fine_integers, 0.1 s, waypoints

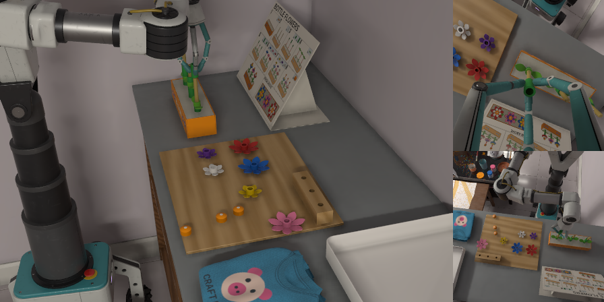R 483 93 1000, 0 1 -100, -5 100 1, 15, tips 0 -13 199, 13 8 199, -12 7 199. Base. Camera 401 -1555 1709, 8 85 -52, 99 -13 -5
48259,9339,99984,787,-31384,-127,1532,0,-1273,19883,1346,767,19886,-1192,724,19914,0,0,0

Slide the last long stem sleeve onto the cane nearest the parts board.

48280,9344,96566,796,-31418,2,59,0,-587,19665,421,246,19570,-306,284,19612,-3,-97,0
